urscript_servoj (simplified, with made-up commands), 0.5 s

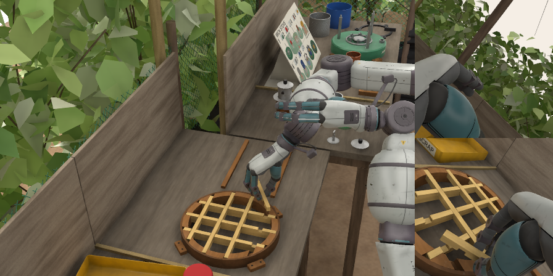R joints 117 31 -83 107 49 -74 63, 783 52 80, 5 3 -100, 96 29 6, 7, tips 22 43 153, 34 71 155, 9 70 155. L joints 89 37 -24 142 10 -92 112, 694 151 454, 81 -55 -19, -58 -76 -29, 119, tips 21 13 152, 30 -130 154, 6 -130 154. Torso joints 291. Camera 769 1303 1123, 12 -82 -55, -99 -11 -5
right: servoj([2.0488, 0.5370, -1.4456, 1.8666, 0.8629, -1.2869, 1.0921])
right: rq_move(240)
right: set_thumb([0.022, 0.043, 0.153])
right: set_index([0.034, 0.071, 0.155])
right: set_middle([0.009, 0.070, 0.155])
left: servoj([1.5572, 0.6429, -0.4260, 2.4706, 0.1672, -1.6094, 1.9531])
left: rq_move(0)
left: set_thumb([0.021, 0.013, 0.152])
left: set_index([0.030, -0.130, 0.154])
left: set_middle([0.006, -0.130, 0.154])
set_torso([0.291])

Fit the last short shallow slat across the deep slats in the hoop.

right: servoj([2.0638, 0.2510, -1.4726, 1.6941, 0.7544, -1.5785, 1.4595])
right: rq_move(255)
right: set_thumb([0.023, 0.056, 0.150])
right: set_index([0.033, 0.065, 0.153])
right: set_middle([0.009, 0.063, 0.152])
left: servoj([1.5560, 0.6436, -0.4247, 2.4710, 0.1689, -1.6071, 1.9533])
